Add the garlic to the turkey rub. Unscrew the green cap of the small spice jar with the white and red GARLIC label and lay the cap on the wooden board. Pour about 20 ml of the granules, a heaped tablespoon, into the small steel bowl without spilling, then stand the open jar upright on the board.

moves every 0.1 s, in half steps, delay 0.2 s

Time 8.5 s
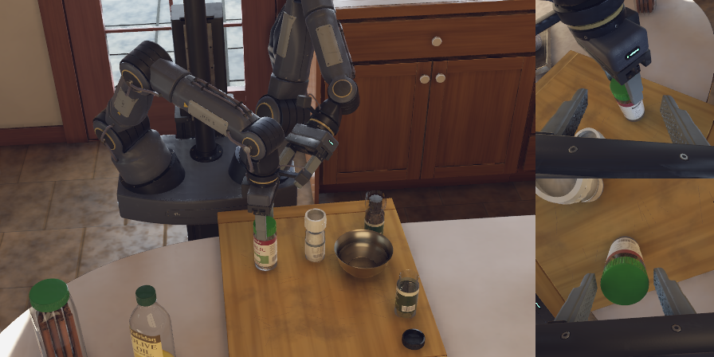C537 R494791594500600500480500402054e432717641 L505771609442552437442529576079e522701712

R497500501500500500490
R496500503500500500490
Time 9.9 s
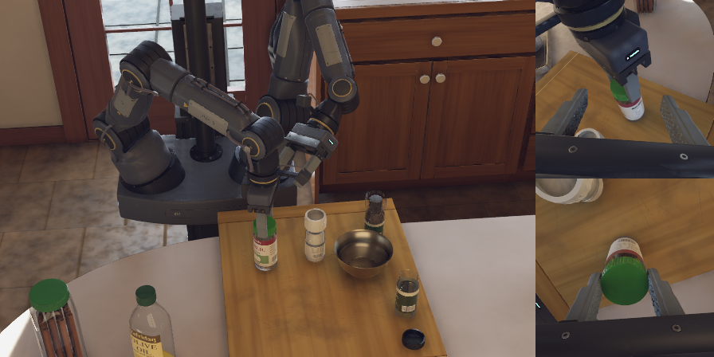C537 R494791594500600500480500402048e432717641 L504771609442552436442529576079e521701713

R496488500499500497500 L496500498
R493474501 L493504496
R487456500498500490500 L490506493
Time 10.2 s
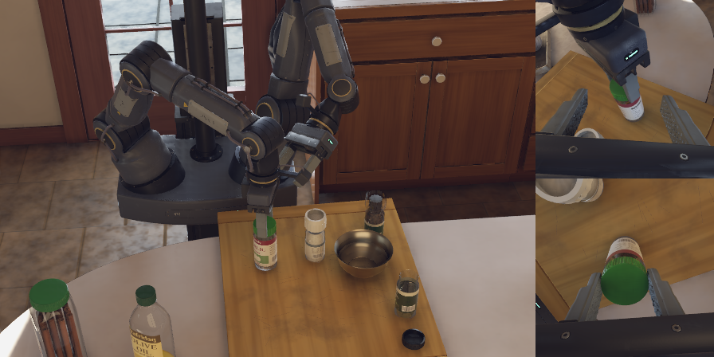C537 R494791594500600500480500402048e432717641 L504771610442552437442529576079e521701713

R482444500497500483500 L488506492499502497500
R474450498497500476500 L486508488
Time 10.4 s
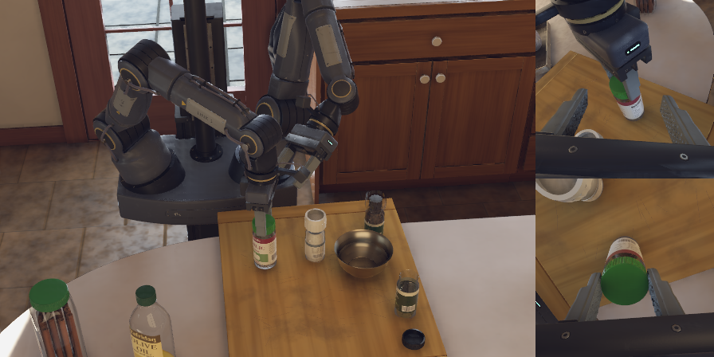C537 R493789594501600500480500402048e431716641 L504771609442552437442528576079e522701712

R474464498496500473500 L483512485500502500500
R472470497497500471500 L482514482500502500500
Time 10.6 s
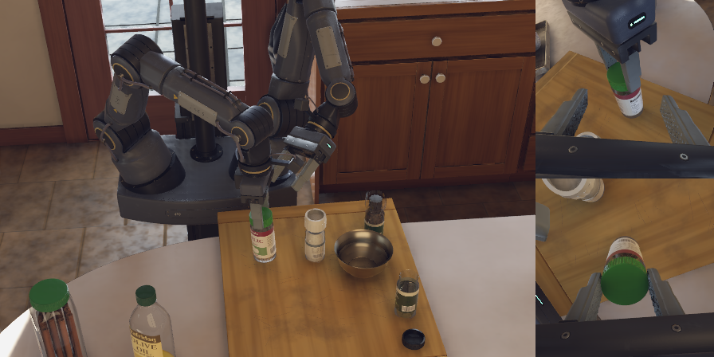C537 R491783594507600499479501402048e426713643 L503772608442552437443529576079e523701711

R474472498497500471500 L482516482
R477474497497500474500 L481514484498502499500
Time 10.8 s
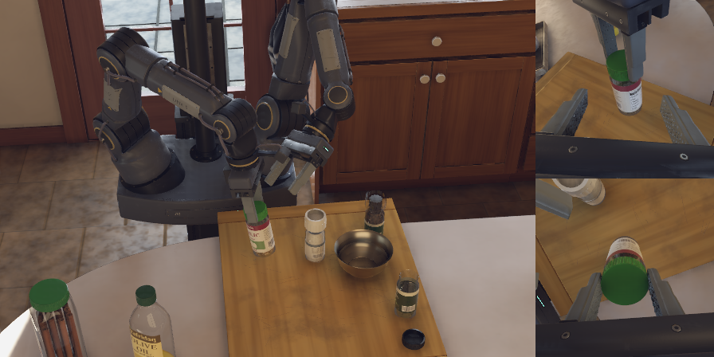C537 R489779593517598497480501402048e419710645 L501773606442552437443529577079e525701708

R479478498497500476500 L483512485
R482484500497500483500 L487510487501502498500
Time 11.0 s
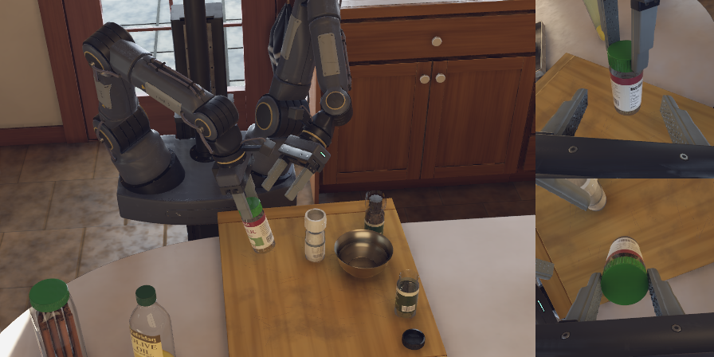C537 R486776593528596496480502402048e411708647 L500775603442552438444529577079e527701705

R488488501499500488500 L489508490
R495492502 L492506494
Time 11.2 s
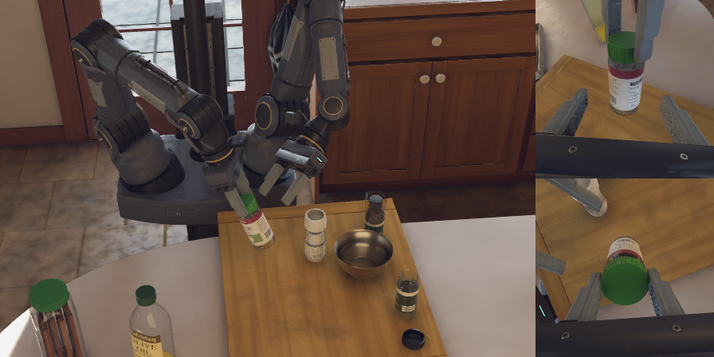C537 R484774592537593495480503402048e406706648 L498777601441552438444530578079e529702702

L494504495
R499498502498500499500
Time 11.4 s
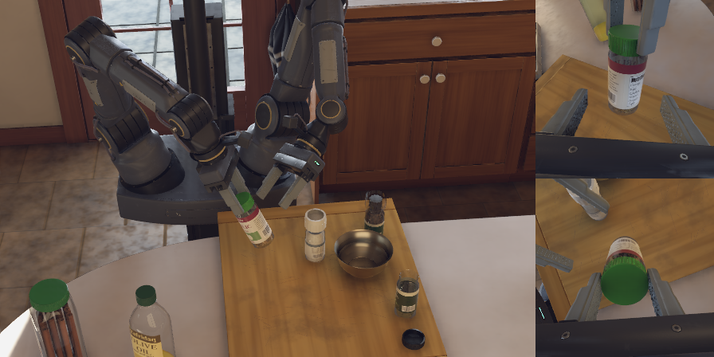C537 R483772592541591495480504402048e403706649 L497778600441553439445530578079e531702700

L497500501498502499500
hold
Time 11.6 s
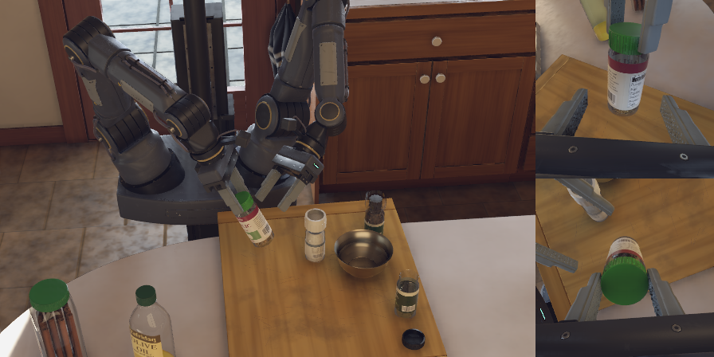C537 R482772592542591495480504402048e403706649 L496779599441553439445529578079e531702699

hold
hold
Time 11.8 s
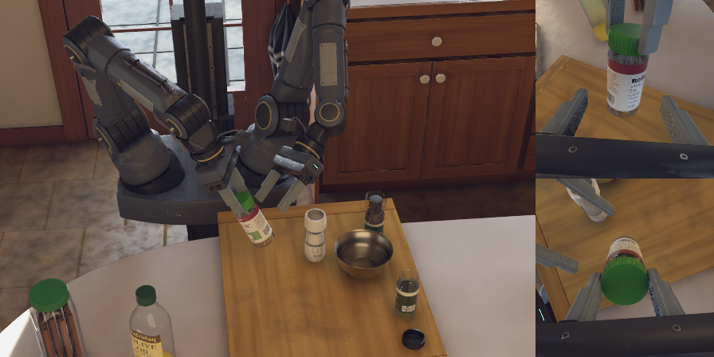C537 R482772592542591494480503402048e402706650 L496779599441553439445530578079e532702699

hold
L488508492500500500496
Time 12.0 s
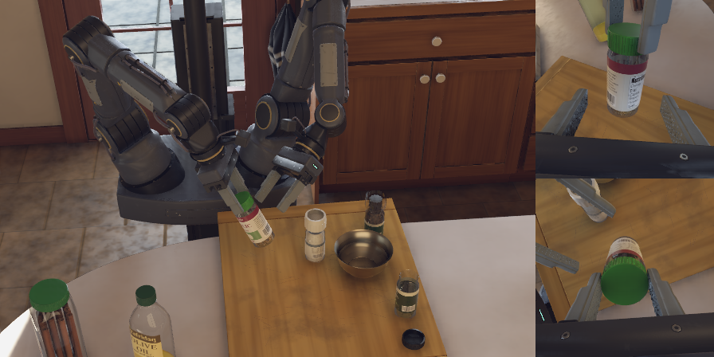C537 R482772592542591494480503402048e402706650 L496779599441552439446530578079e532702699

L476518481
L465528467
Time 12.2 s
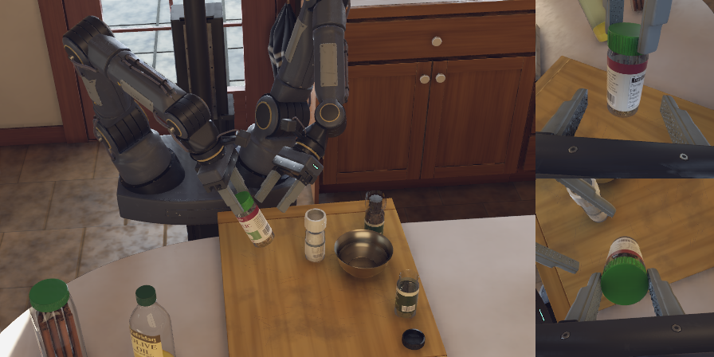C537 R482772592542591494480503402048e402706650 L496779599441552439446530578079e532702699

L459532461499498502500
L462528465
